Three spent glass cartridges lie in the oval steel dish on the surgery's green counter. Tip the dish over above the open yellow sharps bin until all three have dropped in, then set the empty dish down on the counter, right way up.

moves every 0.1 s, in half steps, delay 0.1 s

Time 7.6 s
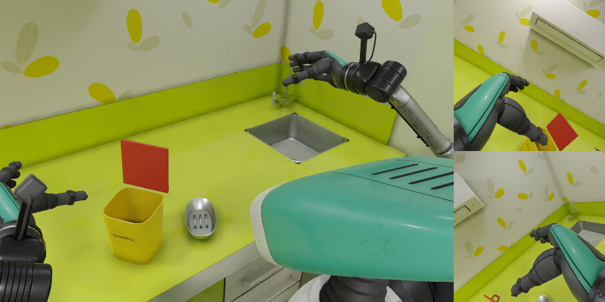C532 R538573455410533527524487596096t515488623i521606624m504606625r487607622l472604602e635622405 L432593365519531593594521473096t515512623i521394624m504394625r487393622l472396602e436655268

hold
Rt500499499i500502499
Rt500492497i500509496m500505498r500503499
Rt498485492i500517490m500512493r500509495l499505497
Rt499481488i500522485m500520487r500515490l499511492
Rt500484487m500514489r500516488l498517485
Rt500491491i500510491m500510491l499513488
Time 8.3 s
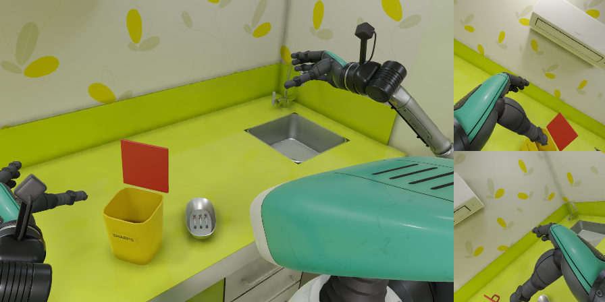C532 R538573455410533527524487596096t514470613i521624614m504623615r487619614l471613596e635622405 L432593365519531593594521473096t515512623i521394624m504394625r487393622l472396602e436655268

Rt501496495i500504495m500506494r500508493
Rr500506495l499505494
Rl499503496
hold
R496502499497498501500
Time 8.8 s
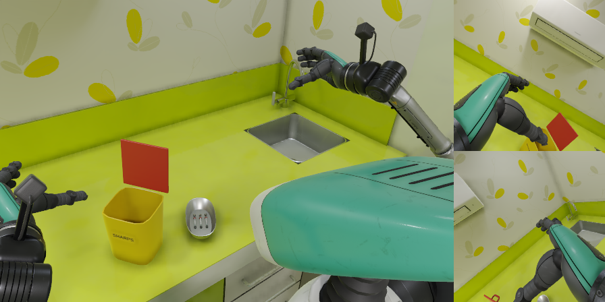C532 R538573455410533527524487596096t515464606i521630607m504630608r487631604l469625584e635622405 L432593365519531593594521473096t515512623i521394624m504394625r487393622l472396602e436655268

R491504494493494506500
R484506492488490508500
R477510489485484511500
R474512485479480515500
R469510479475478520500
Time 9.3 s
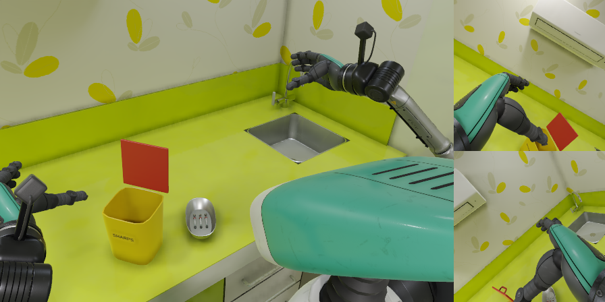C532 R534575452405529515515498599096t515464606i521630607m504631608r487631604l469625583e635623406 L432593365519531593594521473096t515512623i521394624m504394625r487393622l472396602e436655268

R465508475469476524500
R462506470464472527500
R464500466460468531500
R466494465454468535500
R468488466448466540500
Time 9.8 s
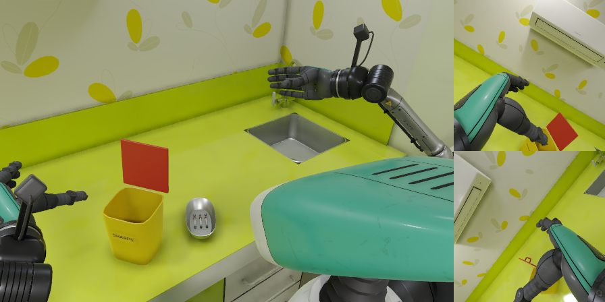C532 R524576444401505485487530595096t515464606i521630607m504631608r487631604l469625583e633625407 L432593365519531593594521473096t515512623i521394624m504394625r487393622l472396602e436655268

R472480467441464541500
R476470473435464545500
R484462481430466547500e483524510
R492456493423466547500e483524510
R498454506418466549500e481522510
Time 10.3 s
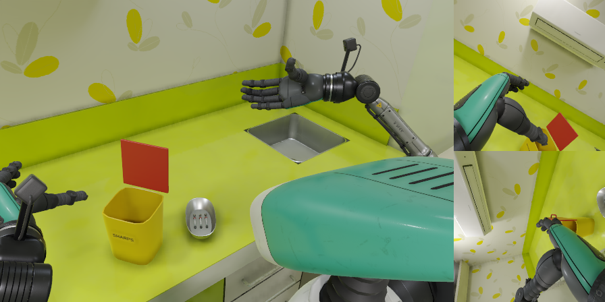C532 R519567436418453469444562555096t515464606i521630607m504631608r487631604l469625583e630630409 L432593366519531593594521473096t515512623i521394624m504394625r487393622l472396602e436655268

R504456523412466549500e481522510
R507462542408468548500e481522510
R508472561403470545500e479522511
R505486575399470544500e476518512
R501504589396470541500e477520510
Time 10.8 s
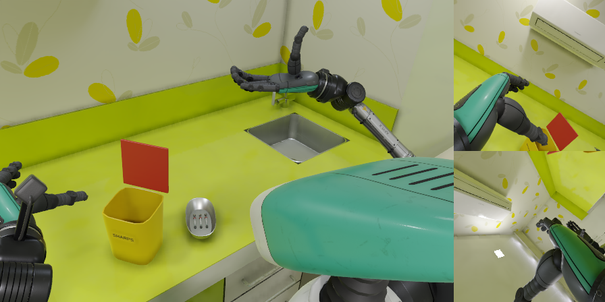C532 R521555448452413510413546483096t515464606i521630607m504631608r487631604l469625583e624635412 L432593365519531593594521473096t515512623i521394624m504394625r487393622l472396602e436655268

R494526597393472537500e474520511
R485546597390472534500e474518511
R473568595389472529500e474516511
R462586586392472524500
R452602572391472519500
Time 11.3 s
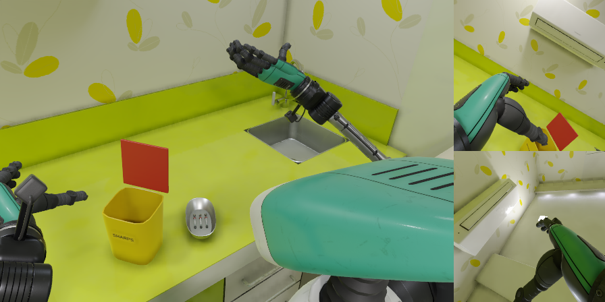C532 R518567475464446576419478446096t515464606i521630607m504631608r487631604l469625583e618640415 L432593365519531593594521473096t515512623i521394624m504394625r487393622l472396602e436655268

R446614554393472516500
R440622532396474513500e473512509
R435626513398474507500e471514508
R432626492402472502500e473510509
R435626479406474497500e475506509
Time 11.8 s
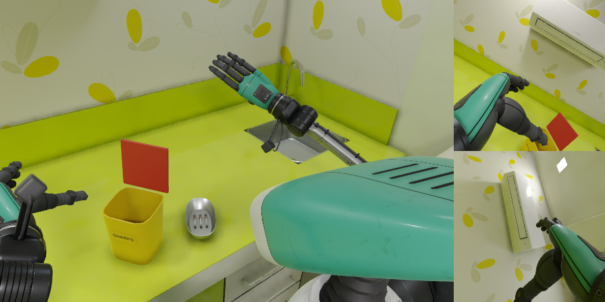C532 R502602486446522581434429476096t515464606i521630607m504631608r487631604l469625583e611643417 L432593365519531593594521473096t515512623i521394624m504394625r487393622l472396602e436655268

R438632467410478488500e472506511
R446634462422482475500
R465630464439486463500
R481614471459488458500
R496598477472488457500
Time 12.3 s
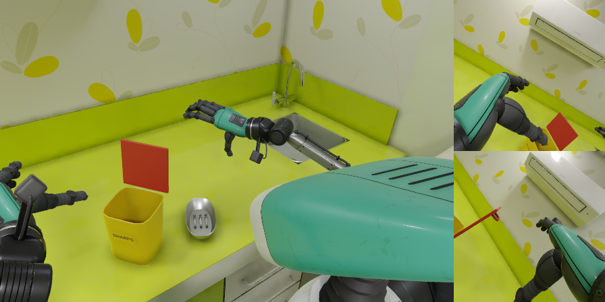C532 R488639476448577537421440513096t515464606i521630607m504631608r487631604l469625583e603643420 L432593366519531593594521473096t515512623i521394624m504394625r487393622l472396602e436655268

R504582478481488460500
R508568480486488464500
R510556480488488470500
R511546483489488474500
R510534485491490479500
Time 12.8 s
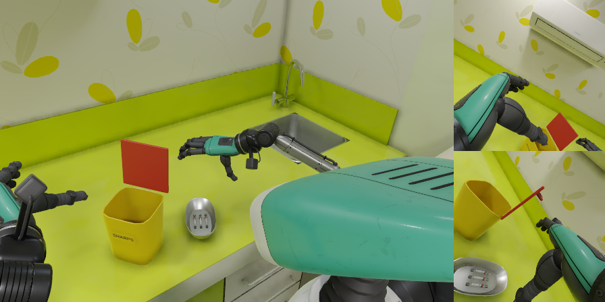C532 R491659470473594519405470511096t515464606i521630607m504631608r487631604l469625583e597643422 L432593365519531593594521473096t515512623i521394624m504394625r487393622l472396602e436655268

R508524490494494483500
R507518492496496488500
R504508495
hold
R500500500500500500500
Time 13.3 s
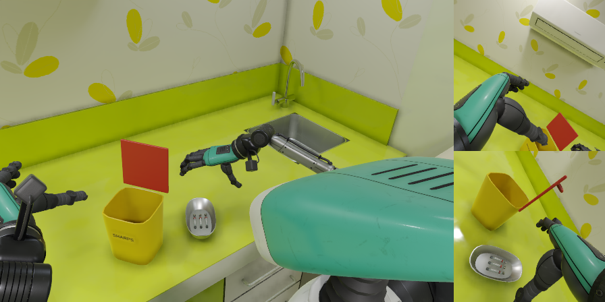C532 R493664467483597514402482507096t515464606i521630607m504631608r487631604l469625583e596642422 L432593365519531593594521473096t515512623i521394624m504394625r487393622l472396602e436655268

hold
hold
R494522500501496496500t500503503i500496503m500496503r500497503l501498503
R487550499505492493500t500509508i500491508m500491508r500491508l503493508
R482570497508490490500t500512510i500488510m500489510r500488510l503491510
R481578499509488488500t500510507i500492506m500490508r500492506l502491509
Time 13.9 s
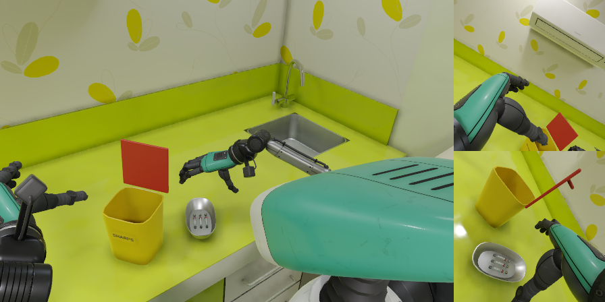C532 R491673467486598517401486502096t515472614i521622614m504623615r487623612l471619591e593645422 L432593365519531593594521473096t515512623i521394624m504394625r487393622l472396602e436655268

R481582499510486487500t500506504i500494504r500494504l500496504
R483582500510486487500t500499500i500497501m500499499l500498502
R487574501511488487500t500506502i500491503m500497500
R488566502511488489500t500497498i500500501m500500501
R493556502507492492500t500501500i500502500
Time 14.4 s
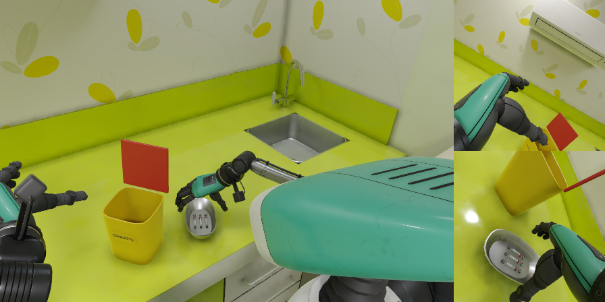C532 R487693468495597524401498490096t515479618i521612619m504616619r487617616l472614595e585650420 L432593366519531593594521473096t515512623i521394624m504394625r487393622l472396602e436655268

R497546503504496495500t500508503i500499501m500498501
R499534502t500500501i500501499m500499500
R499524502
R499512502m500501500
R500504500t500499499m500501500
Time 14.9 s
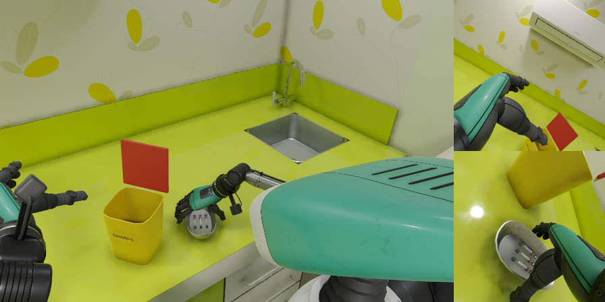C532 R486702469497597525401500488096t515478618i521616618m504616619r487617616l472614595e583652419 L432593366519531593594521473096t515512623i521394624m504394625r487393622l472396602e436655268

hold
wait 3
Rt500506503i500495503m500494503r500495503l500495504
Rt500511506i500490507m500489506r500489506l500490507
Ri500489506m500488505r500488505l500490507
Rt500509504i500489505m500489503r500489503l500491506
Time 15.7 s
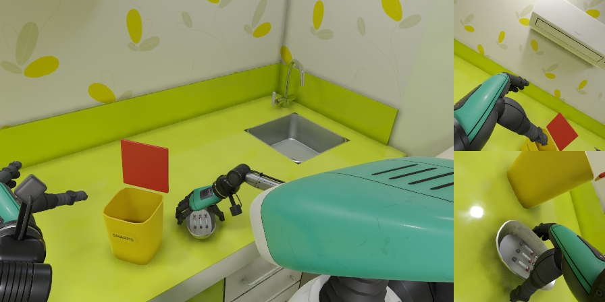C532 R486702468497597525401500488096t515485622i521609622m504608624r487609620l472607601e583652419 L432593365520531593594521473096t515512623i521394624m504394625r487393622l472396602e436655268

Rt500511502i500490503m500489501r500490501l500492504
R500500500t500499500i500502499m500488500r500488500l500494503
Rm500489500r500489500
Rt500513503i500498501m500502500r500502500l500501500
Rt500528505i500491503m500504500r500506500
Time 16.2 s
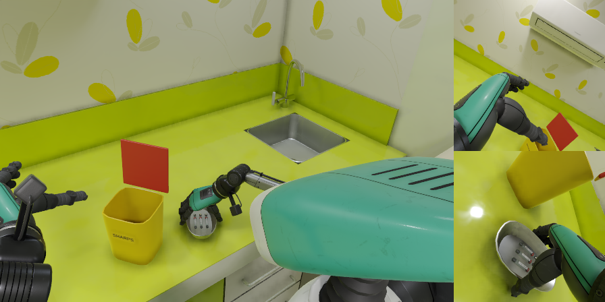C532 R486702468497597525401500488096t515486622i521607623m504592626r487594621l472597606e583652419 L432593365520531593594521473096t515512623i521394624m504394625r487393622l472396602e436655268

Rt500534504i500487504m500501500r500505500
Rt501526503i499485504m500494500r500495501
Rt502522502i499483505m500493500
hold
hold
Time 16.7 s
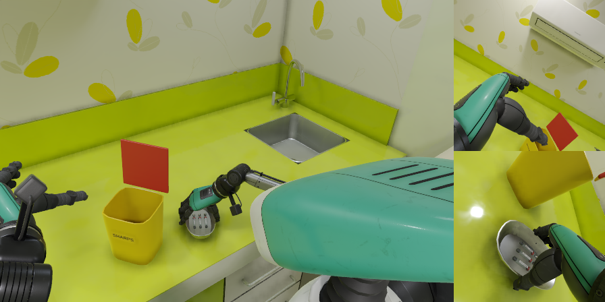C532 R486702468497597525401500488091t514496625i521608623m504595626r487598622l472599605e583652419 L432593365519531593594521473096t515512623i521394624m504394625r487393622l472396602e436655268

hold
R504484495
R508464486
R513442473500504500500
R518432455500510500500 L501498498
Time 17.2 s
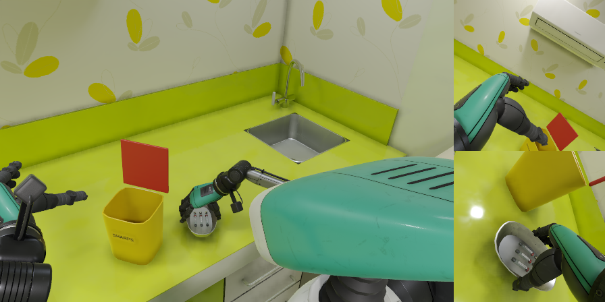C532 R488695465498597525401500489090t515495625i521606624m504594626r487597622l472599605e586651420 L432593366520531593594521473096t515512623i521394624m504394625r487393622l472396602e436655268

R519426441499516502500
R516426431497520501500
R510426426495522502500
R500426425493522502500
R486428426492522503500
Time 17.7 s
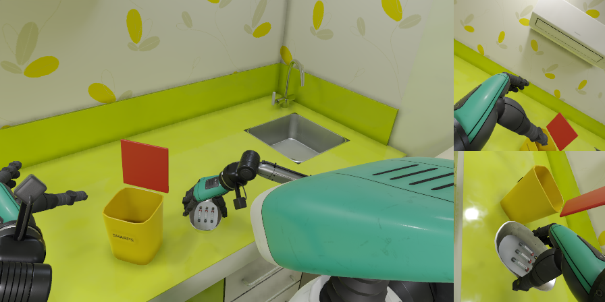C532 R491676448500597523400498506090t515495625i521606624m504594626r487596622l472599605e595647420 L432593365520531593594521473096t515512623i521394624m504394625r487393622l472396602e436655268

R473430427494522504500
R458434432493522506500
R445438437491522507500
R433442446490522509500
R423448455491520512500
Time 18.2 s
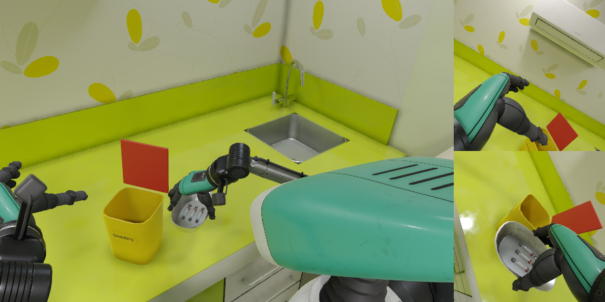C532 R480659430498599516404494527090t515495625i521606624m504594626r487596622l472599605e582646422 L432593365519531593594521473096t515512623i521394624m504394625r487393622l472396602e436655268

R414456462491520512500t499523502r501497500
R409464468491518512500e410482493
R406468476493518512500e415482488
R403474483494516515500
R400480486494516515500
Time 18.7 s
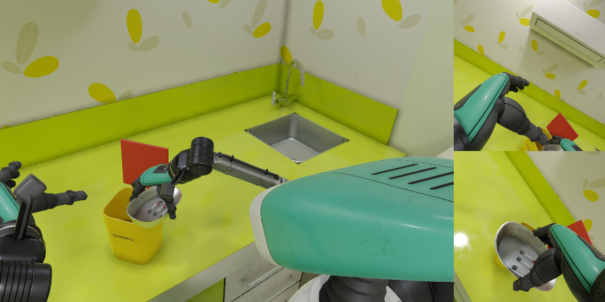C532 R455650422490599509411486544089t514495625i521606624m504594626r488596622l472599605e558643419 L432593365519531593594521473096t515512623i521394624m504394625r487393622l472396602e436655268

R400482491494514515500
R401486495494514515500
R405490497496514516500
R416494499497512514500
R433496501497508512500t501523503m501497500
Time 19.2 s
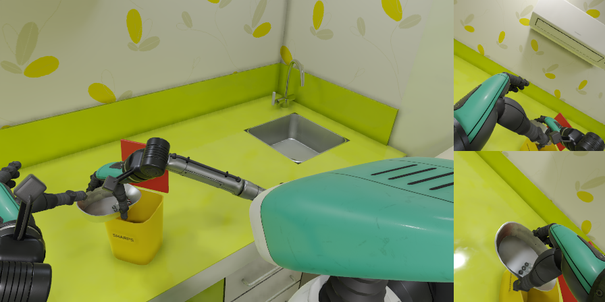C532 R430647420479598506419480555089t514495625i521606624m504594626r488596622l472599605e539638409 L431593365519531593594521473096t515512623i521394624m504394625r487393622l472396602e436655268

R462498502
hold
hold
hold
Rt502524503m500497500r500498500
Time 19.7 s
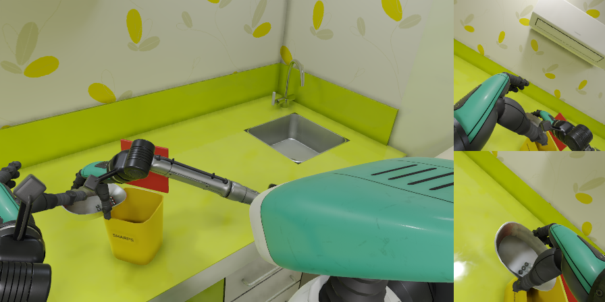C532 R425647421476597505421477557091t514494625i521606624m504594626r488596622l472599605e535637407 L432593365519531593594521473096t515512623i521394624m504394625r487393622l472396602e436655268

hold
R499496502498504506500
R497492507495512513500
R499492514492518520500
R500492517490520524500
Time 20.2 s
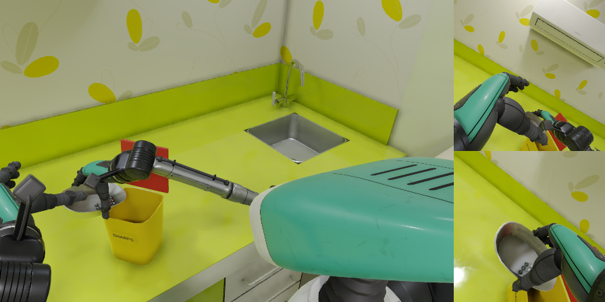C532 R424646422468595504427473563091t515494625i521606624m504594626r487596622l472599605e537639407 L431593365520531593594521473096t515512623i521394624m504394625r487393622l472396602e436655268

R502494518490522526500
R501496520490522526500e518522503
R503500520490522526500
R505500521489522528500
R507500520491520529500
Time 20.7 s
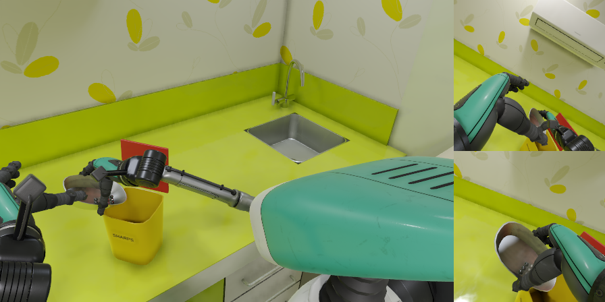C532 R424645427447585504449465579091t515494625i521606624m504594626r487596622l472599605e541646408 L431593365520531593594521473096t515512623i521394624m504394625r487393622l472396602e436655268

R511502521493520528500
R512504520493522528500
R510504517493522529500
R513502516495520530500
R514500514495520528500
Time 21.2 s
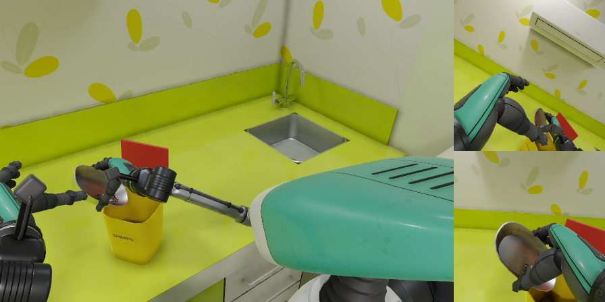C532 R426645433428569511475460588091t515494625i521606624m504594626r487596622l472599605e546655405 L432593365520531593594521473096t515512623i521394624m504394625r487393622l472396602e436655268

R515498510495520528500
R516494508496520531500
R517492507498520532500e510528480
R516492504499520530500e506526479
R518494503499520530500e507522483
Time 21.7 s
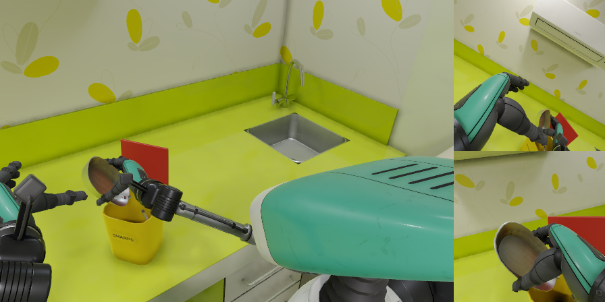C532 R430643436415548523503460592091t515494625i521606624m504594626r487596622l472599605e548663399 L432593365520531593594521473096t515512623i521394624m504394625r487393622l472396602e436655268

R519496501498520532500e508516490
R519498501501520530500e507512492
R519500501501518530500t502523502i498486503e504516484
R520502499503518531500e500518478
R518500498503518529500
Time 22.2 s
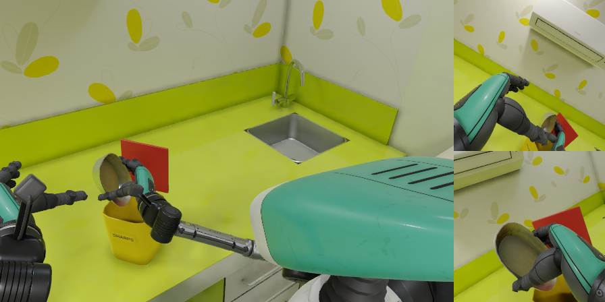C532 R434641437411523539529464589091t515494624i520606624m504593626r488595622l472599605e550668396 L432593365520531593594521473096t515512623i521394624m504394625r487393622l472396602e436655268

R515500495505514526500i499487503r500501500
R513502494505512521500i500487503m500499500r500503500
R510502497503508514500
R504500500r500499500
hold
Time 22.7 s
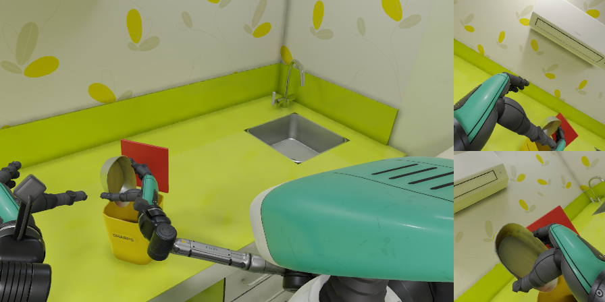C532 R437641436412507547543467584090t515494624i520606624m504593626r487597622l472599605e549670392 L432593365520531593594521473096t515512623i521394624m504394625r487393622l472396602e436655268

hold
hold
R516496491503494493500r500501500
R533494483508488484500
R547494480511484478500
R552496477512482475500
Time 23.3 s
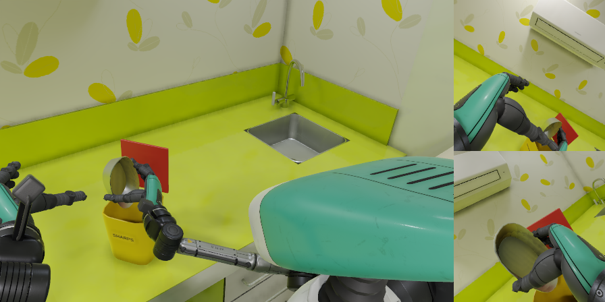C532 R441641434410512543535461585090t515494624i520606624m504593626r488596622l472599605e558672395 L431593365520531593594521473096t515512623i521394624m504394625r487393622l472396602e436655268

R553498480515480474500
R550500481515480474500e579490540
R551504486515478474500
R549506489514478471500
R547510495514480471500
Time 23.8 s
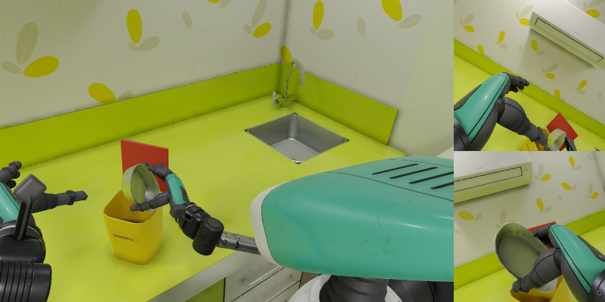C532 R455642429409530529508445583090t515494624i520606624m504593626r488597622l472599605e578670405 L431593365520531593594521473096t515512623i521394624m504394625r487393622l472396602e436655268

R546510497515480472500
R547512501515478474500
R543516504513478473500
R541518510514480471500
R541520512514480471500
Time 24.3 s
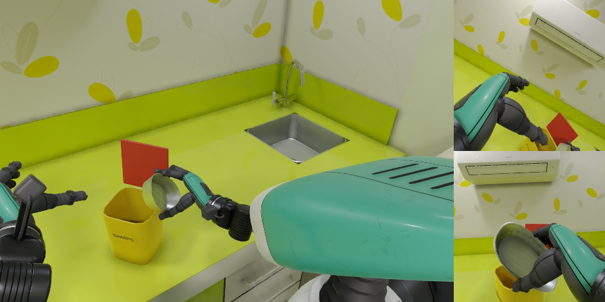C532 R467647428415550517478437574090t515494624i520606624m504593626r488597622l472599605e597658413 L432593365520531593594521473096t515512623i521394624m504394625r487393622l472396602e436655268

R538522513514478471500
R536526517513478473500
R533528520515478474500
R532530523515480472500
R528530526514480471500
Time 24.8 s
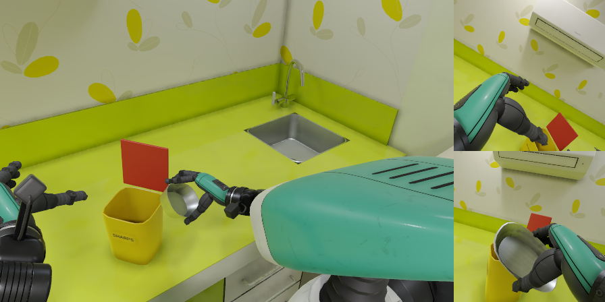C532 R477654432428568510449437558090t515494624i520606624m504593626r488597622l472599605e610643417 L432593365520531593594521473096t515512623i521394624m504394625r487393622l472396602e436655268

R528532528514480471500t501523503i501487503m499499500r500499500
R524534531513478473500
R522536532513478473500
R518538535515480472500
R518540537515480472500i499487503r500501500
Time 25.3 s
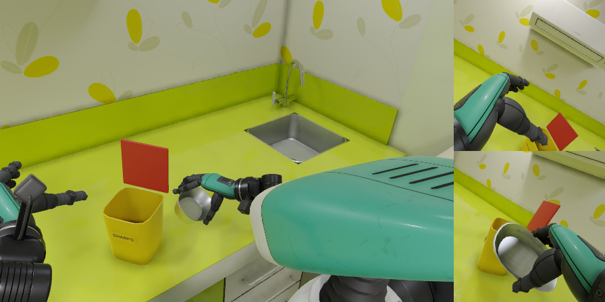C532 R484664440446584508424447539091t514493624i522605624m503593626r488596622l472599605e612630420 L432593365519531593594521473096t515512623i521394624m504394625r487393622l472396602e436655268

R513540537514480471500
R511540539514480471500
R508542540515478472500e470468516
R505544541515478472500r500499500
R503544542515480472500
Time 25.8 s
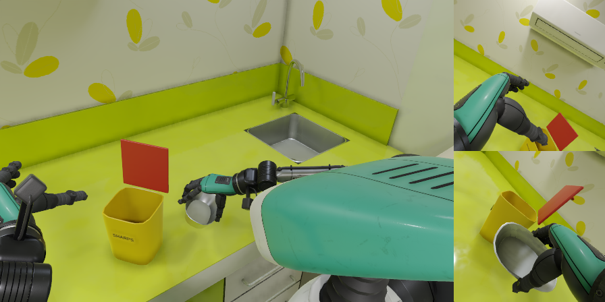C532 R488676451467594512408465517091t514493624i521605624m503593626r488597622l472599605e605622424 L432593365519531593594521473096t515512623i521394624m504394625r487393622l472396602e435655268

R499546540514480471500
R497548540514480471500
R495550539515480474500
R493550538514480475500
R493548534513482477500
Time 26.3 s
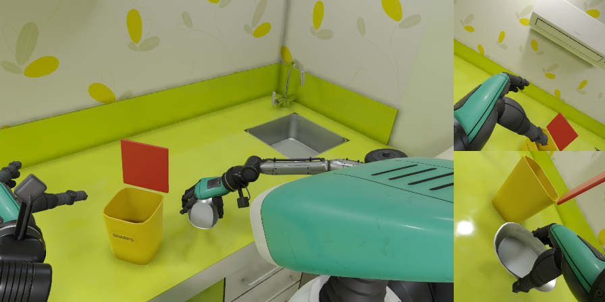C532 R488689462488597520401489496091t514493624i521605624m503593626r488596622l472599605e592625427 L432593365519531593594521473096t515512623i521394624m504394625r487393622l472396602e435655268

R493546529511488483500
R493544523506494490500
R496536516
R499528508
R500514504502500501500
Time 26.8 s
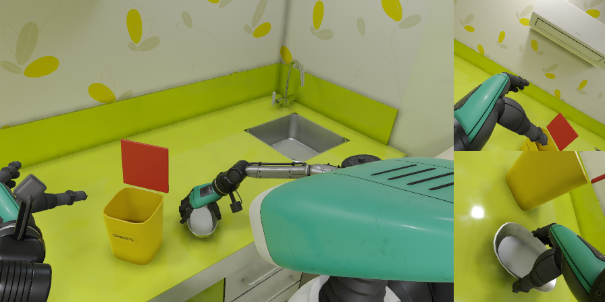C532 R486701468497597524401500488091t514493624i521605624m503593626r488596622l472599605e583630427 L431593365519531593594521473096t515512623i521394624m504394625r487393622l472396602e435655268

R500504500t502524503i498488503m501498500r500501500
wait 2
Rt502518503i499491503m500499500r500499500
Rt500506501i500497501
Rt500499500i500501500m500501500r500501500
Rt500499500i500502499m500502500r500502500l500501499
Rt500499500i500502499m500503500r500503500l500502499
